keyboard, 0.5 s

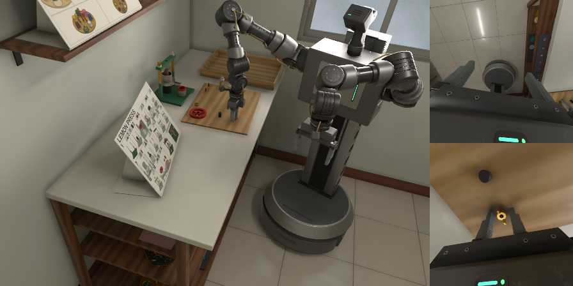R 147 977 1449, 0 100 -1, 40 0 92, 34. L 380 767 931, 0 100 0, -79 0 61, 110. Base. Camera 1001, 3 62 78, 100 -5 0

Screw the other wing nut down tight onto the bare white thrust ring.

R> r2 x34
